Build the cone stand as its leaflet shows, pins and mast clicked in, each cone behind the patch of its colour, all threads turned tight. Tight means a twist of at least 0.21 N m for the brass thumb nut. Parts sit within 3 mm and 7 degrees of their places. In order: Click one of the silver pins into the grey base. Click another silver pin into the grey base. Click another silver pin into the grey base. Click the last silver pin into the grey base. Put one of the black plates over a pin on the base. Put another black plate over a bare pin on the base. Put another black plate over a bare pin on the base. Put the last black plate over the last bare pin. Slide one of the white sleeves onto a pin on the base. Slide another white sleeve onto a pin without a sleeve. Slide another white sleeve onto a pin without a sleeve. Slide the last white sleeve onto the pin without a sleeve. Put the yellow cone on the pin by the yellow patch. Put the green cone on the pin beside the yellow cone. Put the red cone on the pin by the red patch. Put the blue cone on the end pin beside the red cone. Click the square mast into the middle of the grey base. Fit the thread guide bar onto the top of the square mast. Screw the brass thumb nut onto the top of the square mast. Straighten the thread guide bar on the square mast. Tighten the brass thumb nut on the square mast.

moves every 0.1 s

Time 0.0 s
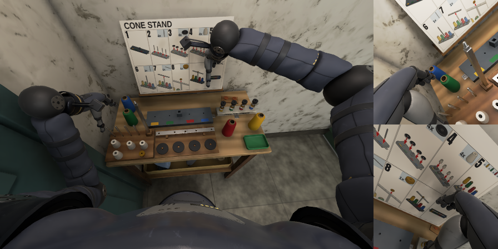C557 R518595375500600500506500600096t515488623i521606624m504606625r487607622l472604602e588555312 L421609332500600500494500400096t515512623i521394624m504394625r487393622l472396602e418626265 E503558

hold
B495500497
B484500490
B469501480
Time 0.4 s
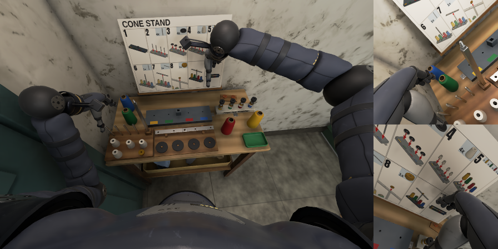C557 R518596374500600499506501600096t515488623i521606624m504606625r487607622l472604602e588555312 L421609331500600499494499400096t515512623i521394624m504394625r487393622l472396602e418626265 E503558

R501497495 B455501471
B446502466
R501497495 L501498496 B443502464
B446502465
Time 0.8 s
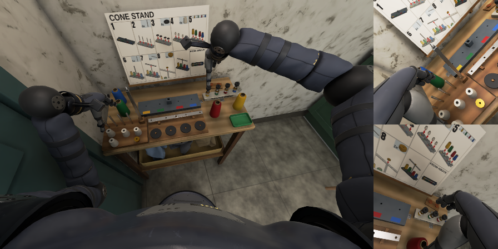C557 R518595375500600500506500600096t515488623i521606624m504606625r487607622l472604602e588555313 L421608332500600500494500400096t515512623i521394624m504394625r487393622l472396602e417626266 E503558

B453501471
B465501478
B480500487
R499502503 L499501502 B493500493
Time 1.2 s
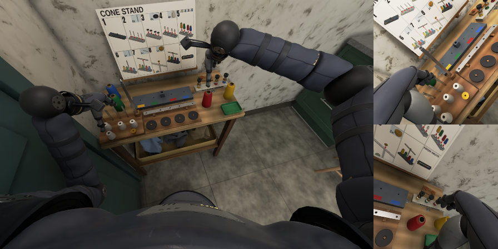C557 R518595375500600501506499600096t515488623i521606624m504606625r487607622l472604602e588555314 L421608333500600501494501400096t515512623i521394624m504394625r487393622l472396602e417626267 E503558

B500500487
B501500471
R502500500 L502500501 B501500454
B500500442
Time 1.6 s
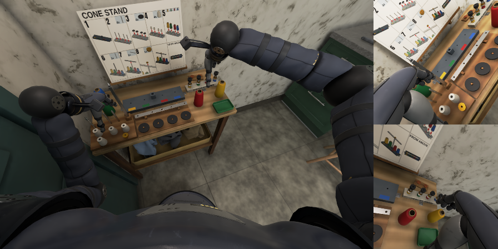C557 R518595374500600500506500600096t515488623i521606624m504606625r487607622l472604602e587555314 L422609332500600500494500400096t515512623i521394624m504394625r487393622l472396602e417626263 E503558

R504498498 L503498499 B500500434
B500500429
B500500429
B500500433
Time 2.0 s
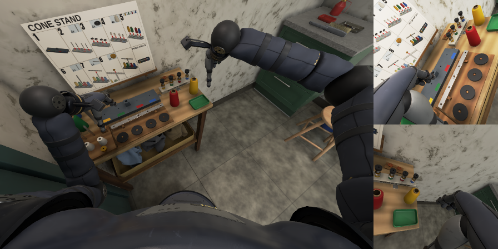C557 R518595375500600500506500600096t515488623i521606624m504606625r487607622l472604602e586555314 L421609332500600500494500400096t515512623i521394624m504394625r487393622l472396602e417626263 E503558

B500500442
B500500453
B500500467
R498500500 B500500482
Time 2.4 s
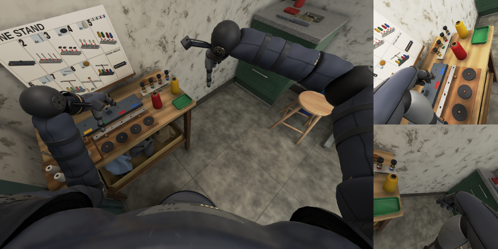C557 R518595375500600500506500600096t515488623i521606624m504606625r487607622l472604602e588555312 L421608332500600500494500400096t515512623i521394624m504394625r487393622l472396602e417626265 E503558

R497500500 L498500499
R497500500 L498500499
hold
hold
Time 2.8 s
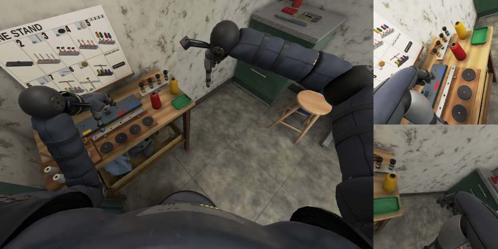C557 R518595375500600500506500600096t515488623i521606624m504606625r487607622l472604602e588555312 L421609332500600500494500400096t515512623i521394624m504394625r487393622l472396602e418626266 E503558

hold
L504501499502504498500e495500493
L507502498503508495500e489500485
L511504495504512493500e485500478
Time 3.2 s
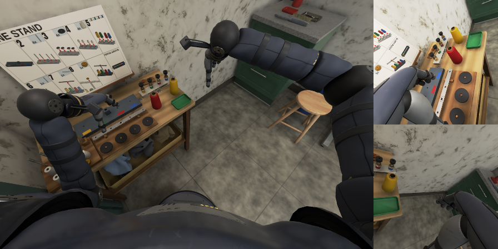C557 R518595375500600500506500600096t515488623i521606624m504606625r487607622l472604602e588555312 L423609331505600503486503401096t515512623i521394624m504394625r487393622l472396602e415626263 E503558

L515507494505514492500e482499471
L518510492505516492500e486500469
L519512491504517492500e497502473
L522516489503518493500
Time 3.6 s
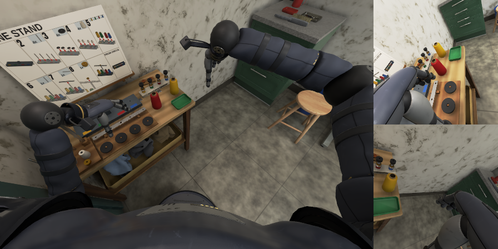C557 R518595375500600500506500600096t515488623i521606624m504606625r487607622l472604602e588555312 L432614328517598506464512408096t515512623i521394624m504394625r487393622l472396602e410626251 E503558

L524519487502519496500
L526523485501519498500
L527527483500519500500
L528530481500518502500
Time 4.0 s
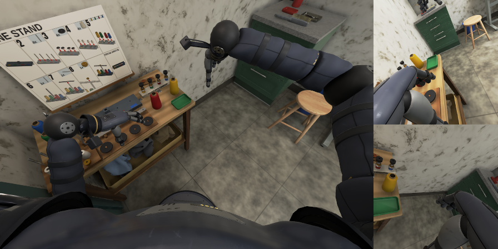C557 R518595375500600500506500600096t515488623i521606624m504606625r487607622l472604602e588555312 L443624321520598502439514422096t515512623i521394624m504394625r487393622l472396602e413627241 E503558

L529532479499518504500e507501479
L530535477498518506500e507500481
L530536477497517508500
L529537476497516509500
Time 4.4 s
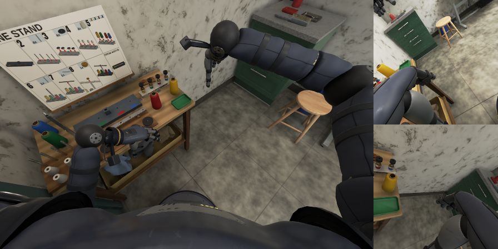C557 R518595375500600500506500600096t515488623i521606624m504606625r487607622l472604602e588555312 L456640311510599495420505440096t515512623i521394624m504394625r487393622l472396602e415627233 E503558

L529538475497515510500
L528539475497514511500
L528538475497514512500e509502493
L527538475497513513500
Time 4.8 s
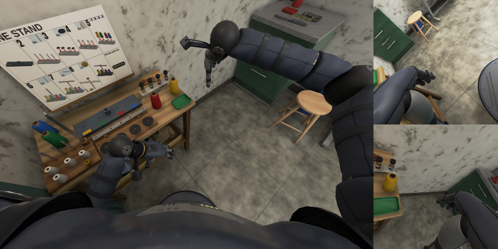C557 R518595375500600500506500600096t515488623i521606624m504606625r487607622l472604602e588555312 L466654302493599491411490456096t515512623i521394624m504394625r487393622l472396602e417627229 E503558

L526537476497512513500
L521532480497510511500
L516524485498507508500
L509513492499504504500
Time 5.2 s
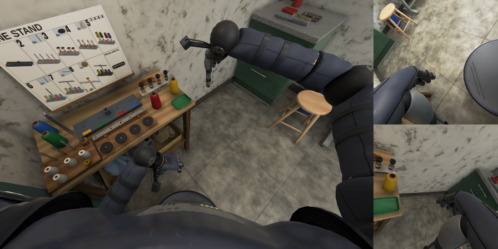C557 R518595375500600500506500600096t515488623i521606624m504606625r487607622l472604602e588555312 L475669292474596489408472471096t515512623i521394624m504394625r487393622l472396602e421628229 E503558

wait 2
L500499500
hold
R499501499500500501500
R495503497498500504500
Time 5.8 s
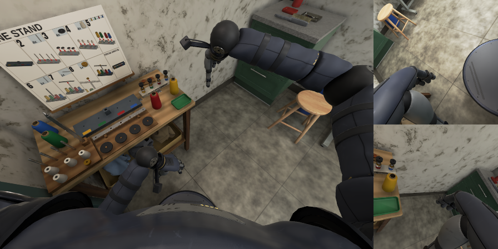C557 R517595375499600500506500600096t515488623i521606624m504606625r487607622l472604602e588555312 L475669292474596489408472472096t515512623i521394624m504394625r487393622l472396602e421628229 E503558

R489505494497500509500
R483507491495501514500e502509498
R478508488493502518500e504509497
R474508485491503523500e505511496
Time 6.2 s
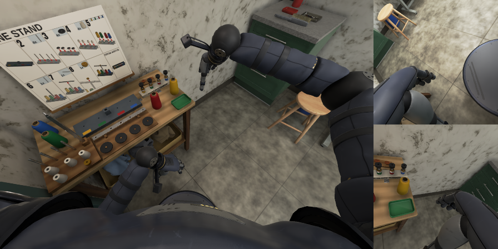C557 R511598371484599494506507600096t515488623i521606624m504606625r487607622l472604602e589559311 L475669292474596489408472472096t515512623i521394624m504394625r487393622l472396602e421628229 E503558

R470505482489504527500e507515494
R467501480486506531500e508519492
R465495478483507535500e507523491
R466487478480509539500e509524489
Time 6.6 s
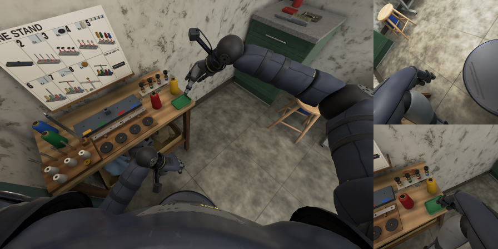C557 R494598362439576478506531595096t515488623i521606624m504606625r487607622l472604602e592567308 L475669292474596489408472472096t515512623i521394624m504394625r487393622l472396602e421628229 E503558

R469479479476512542500e511525486
R476471483472514544500e511526484
R484463489469516546500e511526482
R495458496465517548500e511527480
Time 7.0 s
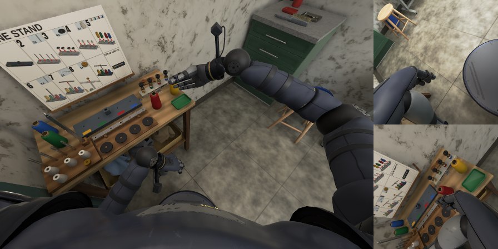C557 R482584354404514477491565575096t515488623i521606624m504606625r487607622l472604602e596577302 L475669292474596489408472472096t515512623i521394624m504394625r487393622l472396602e421628229 E503558

R508457505462518550500e512527478
R523459514459519551500e512527475
R538465523457520551500e511526473
R552475529455520552500e512524471
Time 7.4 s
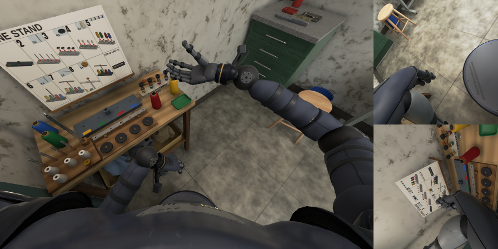C557 R491563361421441519450578537096t515488623i521606624m504606625r487607622l472604602e601588292 L475669292475596489408472472096t515512623i521394624m504394625r487393622l472396602e421628229 E503558

R564489532454520553500
R573505532455520553500
R578521529456521553500
R581537522457523553500
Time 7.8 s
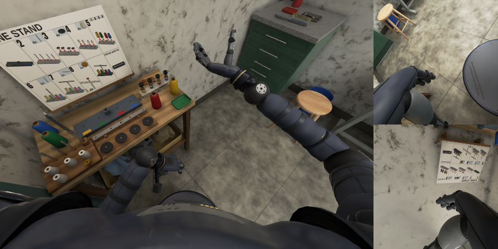C557 R524564377490439578409538517096t515488623i521606624m504606625r487607622l472604602e606597279 L475669292474596489408472472096t515512623i521394624m504394625r487393622l472396602e421628229 E503558

R581551513459524551500e510513468
R579562502461526549500e511509468
R574568490464528546500e510508469
R568571479467529543500e509506469
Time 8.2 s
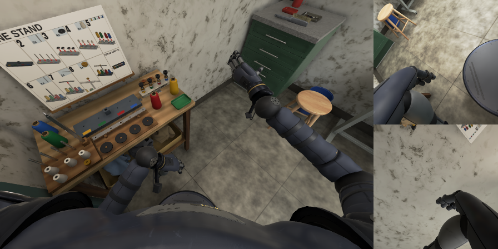C557 R556587380541496591409490541096t515488623i521606624m504606625r487607622l472604602e610601265 L475669292475596489408472472096t515512623i521394624m504394625r487393622l472396602e421628229 E503558

R563570469469531539500e508504470
R557565460472532533500e507502471
R550560453474532528500e507500473
R544553450476531524500e507499476
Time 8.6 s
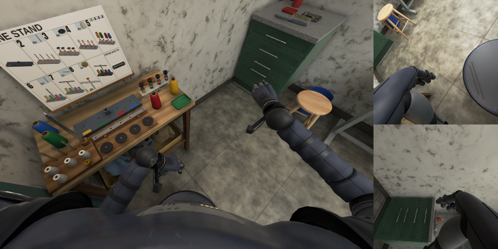C557 R585622361560564548454478586096t515488623i521606624m504606625r487607622l472604602e614602252 L475669292474596489408472472096t515512623i521394624m504394625r487393622l472396602e421628229 E503558

R538544449478530520500e507497478
R533536449481528516500e506496480
R528529451483526512500e505496482
R522523455485523509500e505496485
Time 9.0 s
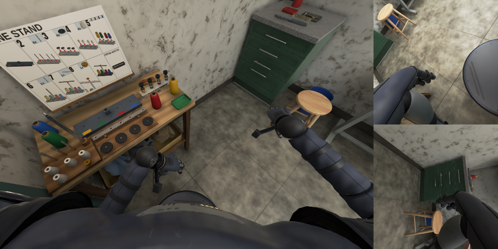C557 R599640338550587502497499600096t515488623i521606624m504606625r487607622l472604602e617600243 L475669292474596489408472472096t515512623i521394624m504394625r487393622l472396602e421628229 E503558

R518516461487519507500e504496488
R514511467489516505500e503497490
R510508474491513503500
R507505481494509502500
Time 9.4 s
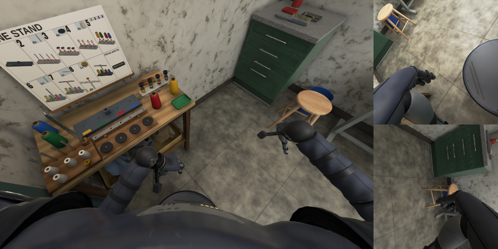C557 R605645322540589476521516596096t515488623i521606624m504606625r487607622l472604602e618598238 L475669292474596489408472472096t515512623i521394624m504394625r487393622l472396602e421628229 E503558

R505503488496505501500
hold
R501500499499501500500
hold
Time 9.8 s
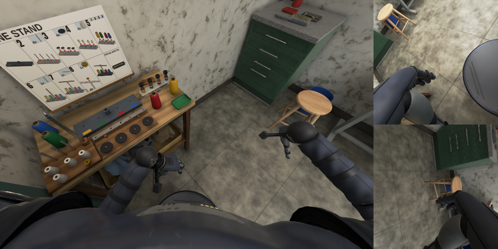C557 R607646318537588471526520595096t515488623i521606624m504606625r487607622l472604602e619598237 L475669292474596489408472472096t515512623i521394624m504394625r487393622l472396602e421628229 E503558

hold
R492489507503500503500
R484478513506500507500
R477468519508500510500
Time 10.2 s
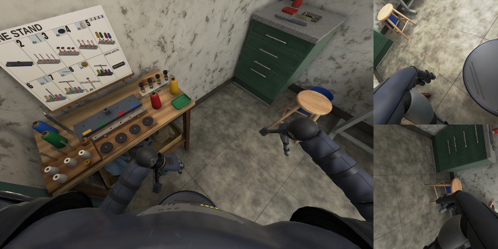C557 R604643320534590474526518595096t515488623i521606624m504606625r487607622l472604602e618598239 L475669292474596489408472472096t515512623i521394624m504394625r487393622l472396602e421628229 E503558

R473463523509500511500
R471460525509500512500
R471460525509500513500
R471461524510501513500
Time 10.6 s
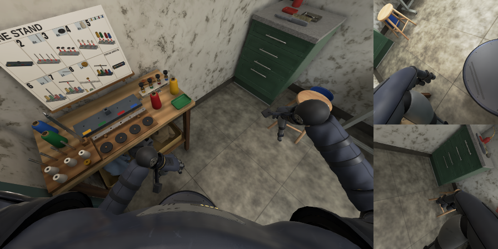C557 R591626332516598488523508597096t515488623i521606624m504606625r487607622l472604602e615602248 L475669292474596489408472472096t515512623i521394624m504394625r487393622l472396602e421628229 E503558

R472462523510501512500
R477468519508500510500
R483477515506500508500
R491488508
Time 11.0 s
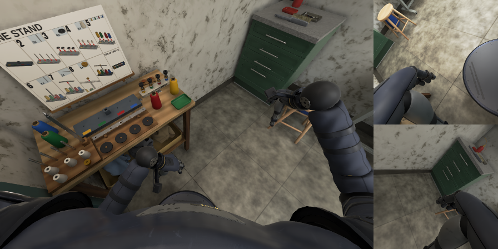C557 R580612341501600500523500597096t515488623i521606624m504606625r487607622l472604602e610604258 L475669292474596489408472472096t515512623i521394624m504394625r487393622l472396602e421628229 E503558

hold
hold
hold
R500500500
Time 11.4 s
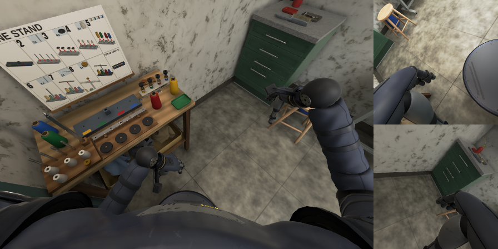C557 R579611341500600500523500597096t515488623i521606624m504606625r487607622l472604602e610604259 L475669292474596489408472472096t515512623i521394624m504394625r487393622l472396602e421628229 E503558

hold
B502500505
B505500515
B509500528
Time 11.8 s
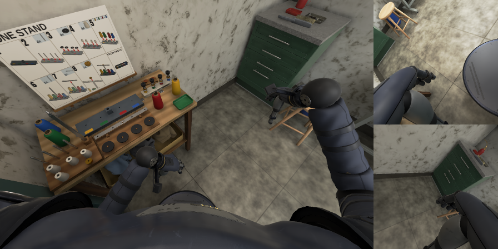C557 R579611342500600500523500597096t515488623i521606624m504606625r487607622l472604602e610604258 L475669292474596489408472472096t515512623i521394624m504394625r487393622l472396602e421628230 E503558

R499500502 L499501501 B512500539
R498500502 B515501548
B518501557
B520501564
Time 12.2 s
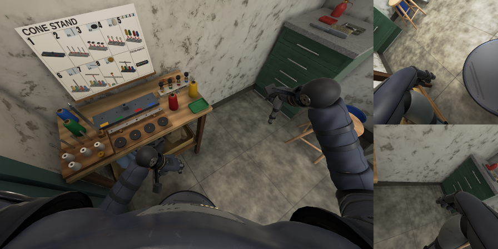C557 R579611342500600500523500597096t515488623i521606624m504606625r487607622l472604602e610604255 L475669292474596489408472472096t515512623i521394624m504394625r487393622l472396602e421628230 E503558

R499500501 L499500500 B522501569
R499500501500499500500 B524502575
B525502579
B525502579
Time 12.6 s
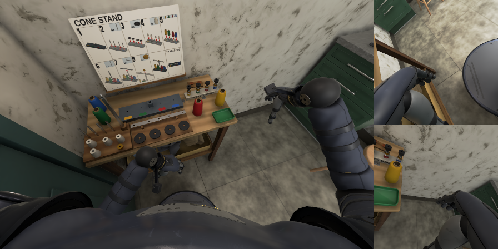C557 R579611342500600500522500597096t515488623i521606624m504606625r487607622l472604602e610604254 L475669292474596489408472472096t515512623i521394624m504394625r487393622l472396602e421628230 E503558

B525502578
B525502577
B524502574
B522502569
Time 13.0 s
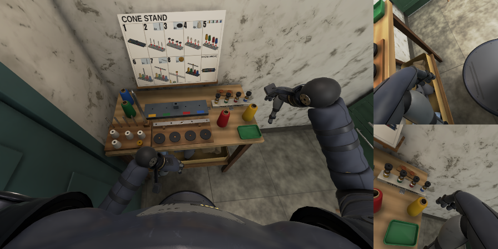C557 R579611342500600500522500597096t515488623i521606624m504606625r487607622l472604602e610604259 L475669292474596489408472472096t515512623i521394624m504394625r487393622l472396602e421628229 E503558

B520501563
B518501555
B515501546
R501500499 B512501537
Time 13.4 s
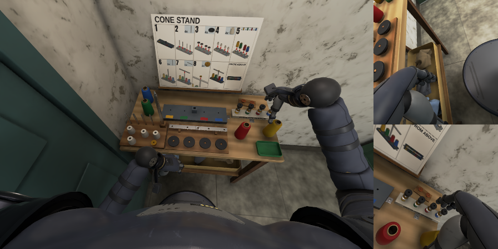C557 R579611342500600500522500597096t515488623i521606624m504606625r487607622l472604602e610604257 L475669292475596489408472472096t515512623i521394624m504394625r487393622l472396602e421628229 E503558

B508501526
L501499499 B505500515
R501499498500501500500 B502500508
B500500513
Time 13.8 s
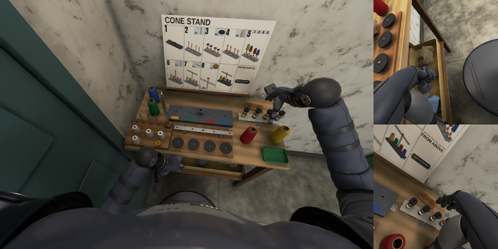C557 R579611342500600500523500597096t515488623i521606624m504606625r487607622l472604602e610604259 L475669292474596489408472472096t515512623i521394624m504394625r487393622l472396602e421628229 E503558

B499500528
B500500545
R498500501 B500500557
B500500565
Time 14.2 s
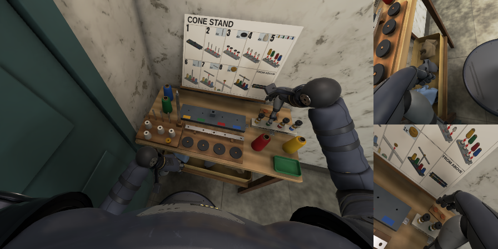C557 R579611342500600500523500597096t515488623i521606624m504606625r487607622l472604602e610604259 L475669292474596489408472472096t515512623i521394624m504394625r487393622l472396602e421628229 E503558

R499500501 L499500500 B500500570
B500500571
B500500566
B500500557
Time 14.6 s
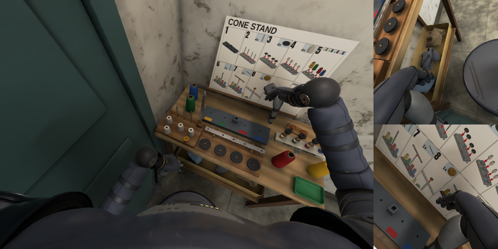C557 R579611342500600500523500597096t515488623i521606624m504606625r487607622l472604602e610604257 L475669292475596489408472472096t515512623i521394624m504394625r487393622l472396602e421628230 E503558

B500500545
R501500499 L501500500 B500500531
B500500515
R502500498 L501500500
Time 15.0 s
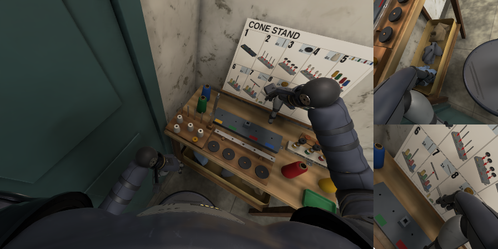C557 R579611342500600500523500597096t515488623i521606624m504606625r487607622l472604602e610604259 L475669292475596489408472472096t515512623i521394624m504394625r487393622l472396602e421628229 E503558

hold
hold
hold
hold
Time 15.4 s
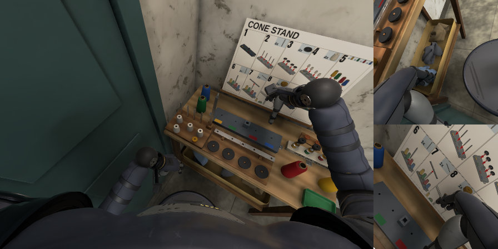C557 R579611341500600500523500597096t515488623i521606624m504606625r487607622l472604602e610604259 L475669292474596489408472472096t515512623i521394624m504394625r487393622l472396602e421628229 E503558

E495499
E474496
E442491
E411486
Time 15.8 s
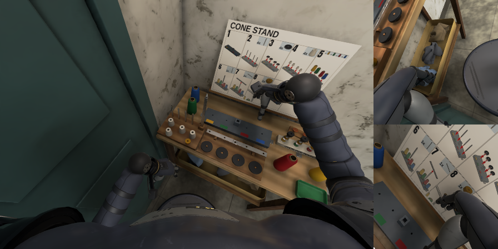C556 R570611348500600500514500599096t515488623i521606624m504606625r487607622l472604602e607605269 L470669290476596487411472463096t515512623i521394624m504394625r487393622l472396602e422628222 E498557

E392483
E392482
E412486
E445491
